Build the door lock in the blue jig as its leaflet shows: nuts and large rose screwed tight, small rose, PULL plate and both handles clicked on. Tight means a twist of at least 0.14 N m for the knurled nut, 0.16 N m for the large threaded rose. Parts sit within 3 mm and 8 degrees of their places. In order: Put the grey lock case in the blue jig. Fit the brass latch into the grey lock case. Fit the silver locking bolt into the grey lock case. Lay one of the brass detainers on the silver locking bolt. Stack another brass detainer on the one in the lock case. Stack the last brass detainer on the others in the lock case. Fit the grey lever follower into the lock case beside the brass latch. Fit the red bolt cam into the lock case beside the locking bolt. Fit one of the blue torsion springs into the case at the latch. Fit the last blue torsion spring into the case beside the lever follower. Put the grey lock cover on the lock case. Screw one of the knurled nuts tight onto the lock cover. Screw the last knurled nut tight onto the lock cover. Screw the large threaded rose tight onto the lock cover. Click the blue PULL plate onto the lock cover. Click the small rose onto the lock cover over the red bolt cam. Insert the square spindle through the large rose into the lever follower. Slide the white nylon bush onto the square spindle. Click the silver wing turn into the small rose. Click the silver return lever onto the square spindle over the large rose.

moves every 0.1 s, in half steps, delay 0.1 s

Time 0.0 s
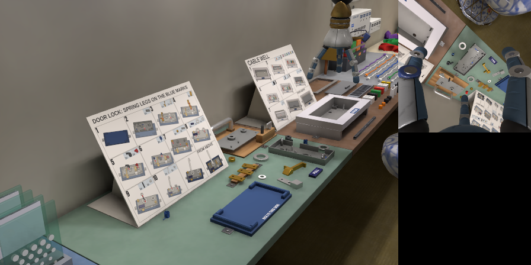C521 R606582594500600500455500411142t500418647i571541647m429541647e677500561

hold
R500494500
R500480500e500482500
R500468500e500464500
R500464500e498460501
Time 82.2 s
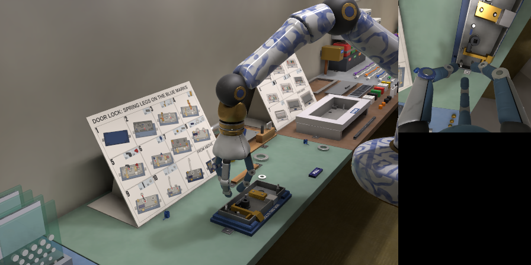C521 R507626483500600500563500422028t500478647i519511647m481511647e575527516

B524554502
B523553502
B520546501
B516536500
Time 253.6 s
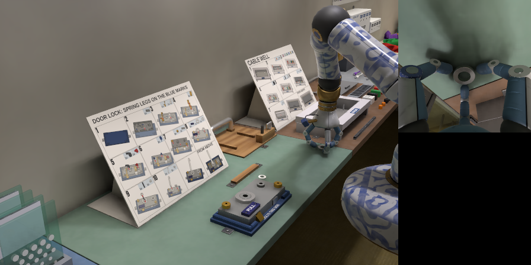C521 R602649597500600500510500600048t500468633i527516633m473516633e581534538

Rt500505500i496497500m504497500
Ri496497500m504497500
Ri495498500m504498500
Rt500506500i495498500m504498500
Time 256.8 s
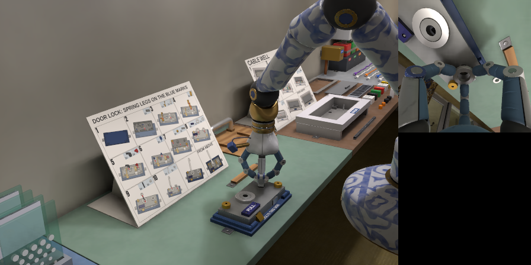C521 R537636516500600501516499599034t500474632i521512632m478512632e568516467

hold
hold
R500500500
R499504498
R499508498
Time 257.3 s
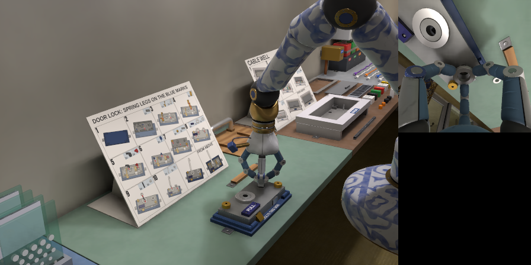C521 R536636516499600501516500599034t500474632i521512632m478512632e568516467

R500512500
R501516502
R500518500
R500512500
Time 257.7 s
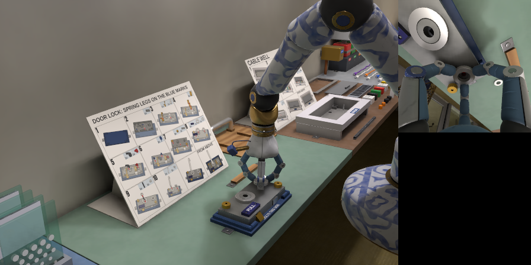C521 R536639516500600501516499599034t500474632i521512632m478512632e566518468

R500504500
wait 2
Rt500501500i498499499m502498499
Rt500499500i499500500m501500500
Ri501500500m499501500
Rt500498500i501501500m499501500
Rt500498500i502501500m498501500
Rt500497500i503502500m497502500
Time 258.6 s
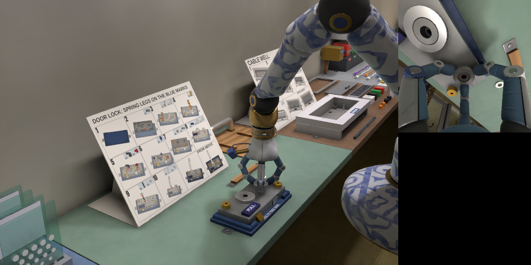C521 R536640516499600501516499599039t500472632i523513633m476513632e565518468

Rt500497500i503502500m497502500
Ri503502500
hold
Rm499501500
hold
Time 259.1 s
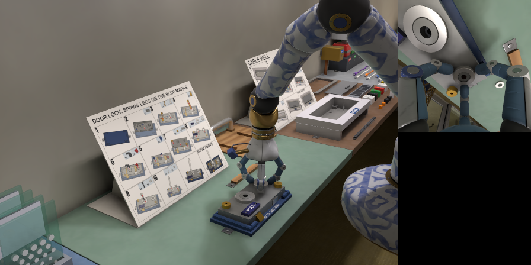C521 R536640516499600501516499599046t500469632i526515633m473515633e565518468

hold
R500492500
R500480500
R500478500
hold
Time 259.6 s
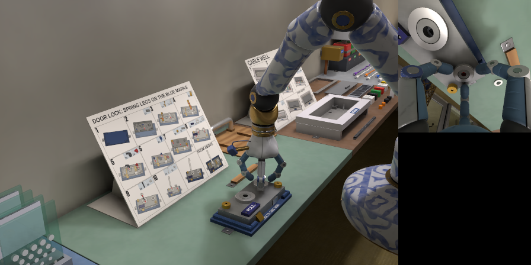C521 R536637516499600501516499599046t500469632i526515633m473516633e567516468

hold
hold
Rt500504500i495497500m505497500
Rt500510500i490494500m510494500
R502500499t500510500i490494500m510494500
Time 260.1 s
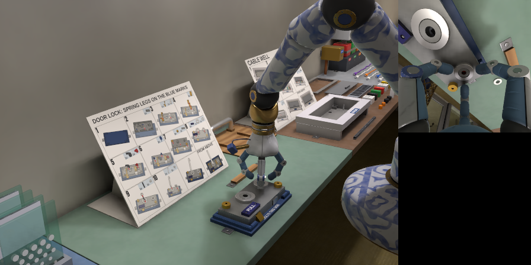C521 R536637516499600501516499599041t500471632i524514633m475514633e567516468

R502500499499502498500t500501500i499500499m501499499
Rt500502499i497498498m503498498
Rt500502500i497499500m503498500
R501502502
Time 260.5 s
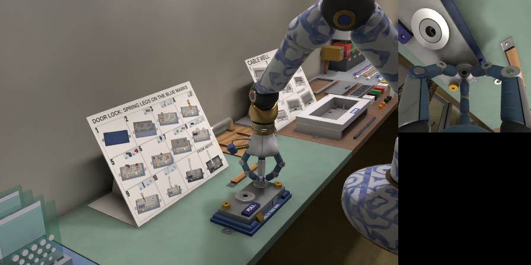C521 R537637516500600500517500599027t500478632i518510632m482510632e567517467

Rt500504501i498499501
Rt500501500i498499499m502499499
R502500499t500503498i495497497m504498497
R502508499t500500499i499499500m501500500
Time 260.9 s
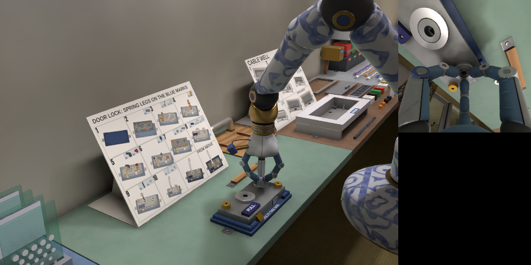C521 R537637516500600500517500599019t500481632i515509632m485508632e567517468

R500516500t500502499i498498499m502499499
R500518500t500500502i503501502m498501502
R500520500i503502502
R500520500t500500501i501500501m500500501
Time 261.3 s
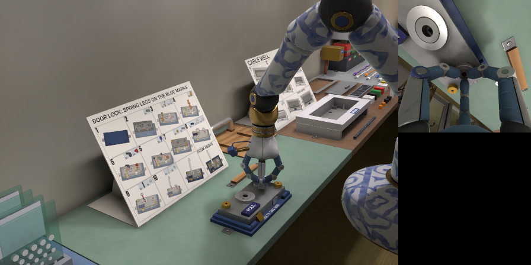C521 R537639516500600500517500599016t500483630i513508630m487508630e566517468

Rt500501501i498498500m503498500
Rt500501501i498498500
hold
hold
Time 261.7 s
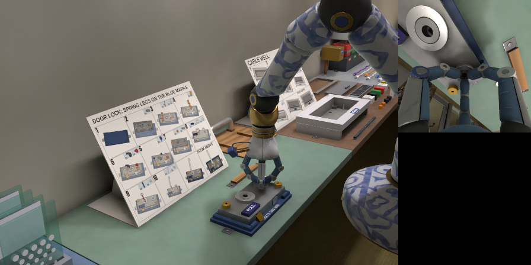C521 R537639516500600500517500599012t500483629i511507629m489507629e566518469

R500520500
R500522500
R501522502
R501522502
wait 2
R501508502t500500503i500500502m499500502
R501494502t500497503i504502503m496502503
R501480502t500494503i508504503m492504503
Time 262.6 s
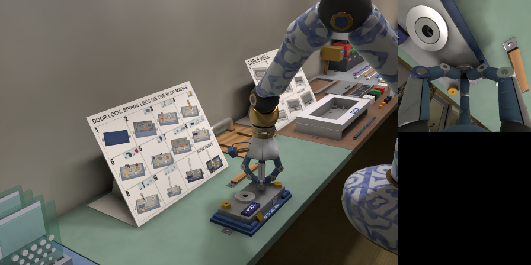C521 R537639516500600500517500599012t500483630i511507630m489507629e566517468

R500472500t500494502i509505502m491505502
R499480498t500496501
R500492500m497502501
hold
